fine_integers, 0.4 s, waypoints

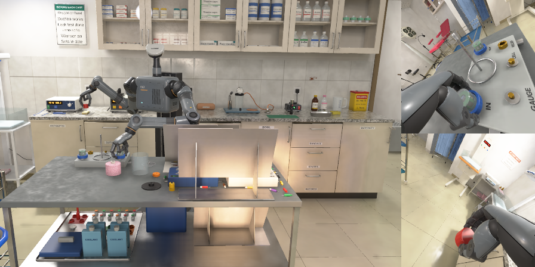R 87 -677 223, 0 0 -100, 45 -90 0, 32, tips 17 21 123, 26 70 125, 6 69 125, -14 43 57. L 602 120 63, 0 1 -100, -91 41 0, 49, tips 17 -14 123, 27 -81 125, 6 -79 124, -13 -40 61. Base. Camera 2041 1393 656, -86 -45 -24, -46 89 2
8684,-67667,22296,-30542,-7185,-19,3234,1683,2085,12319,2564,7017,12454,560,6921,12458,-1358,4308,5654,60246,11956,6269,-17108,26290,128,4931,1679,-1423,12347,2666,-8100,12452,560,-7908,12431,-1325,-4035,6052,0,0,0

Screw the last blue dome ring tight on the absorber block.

8696,-67726,22274,-30542,-7184,-18,1772,1745,3476,12024,2560,6394,12303,560,6141,12190,-1342,4249,5605,60295,12018,6248,-6280,30784,108,3431,1751,-2917,12153,2567,-7215,12382,560,-7026,12253,-1328,-4137,5680,-7,0,0
